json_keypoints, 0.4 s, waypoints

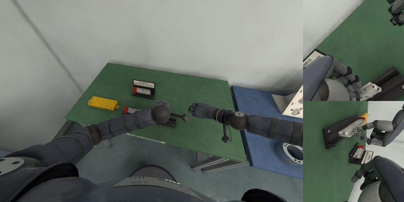R 493 -201 111, 76 6 -64, -7 100 0, 25, tips 15 19 124, 15 74 125, 7 44 74, -10 40 66, -22 39 59. L 451 -21 86, 4 5 -100, -99 12 -3, 0, tips 15 -38 124, 24 -54 126, 6 -51 125, -10 -42 59, -22 -41 54. Base. Head 7 54. Camera 123 8 651, 59 7 -81, 12 -99 0
{"right": {"points": [401.7, -207.8, 187.8, 495.1, -223.5, 110.8, 491.8, -178.6, 110.8], "thumb": [14.8, 19.1, 124.4], "index": [15.1, 74.3, 125.5], "middle": [6.7, 43.9, 73.6], "ring": [-9.9, 40.2, 65.7], "little": [-21.6, 39.4, 59.4]}, "left": {"points": [446.5, -26.8, 206.0, 440.8, -19.8, 85.9, 460.6, -22.3, 86.5], "thumb": [15.4, -38.0, 124.2], "index": [23.8, -53.8, 125.6], "middle": [5.9, -51.0, 125.2], "ring": [-9.7, -41.6, 58.9], "little": [-21.6, -40.6, 53.8]}, "base": [0.0, 0.0, 0.000], "head": [0.116, 0.936]}

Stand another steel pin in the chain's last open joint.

{"right": {"points": [401.6, -207.4, 188.2, 495.1, -223.4, 111.2, 491.7, -177.8, 111.2], "thumb": [14.7, 19.4, 124.4], "index": [15.0, 75.0, 125.6], "middle": [6.7, 43.8, 72.8], "ring": [-9.9, 40.3, 65.2], "little": [-21.4, 39.4, 59.4]}, "left": {"points": [447.8, -27.6, 203.0, 441.0, -20.1, 83.0, 460.8, -22.5, 83.4], "thumb": [15.5, -44.2, 122.4], "index": [22.9, -50.1, 124.3], "middle": [6.4, -49.0, 124.4], "ring": [-9.9, -41.0, 59.4], "little": [-21.3, -40.6, 53.8]}, "base": [-0.1, 0.0, -0.001]}
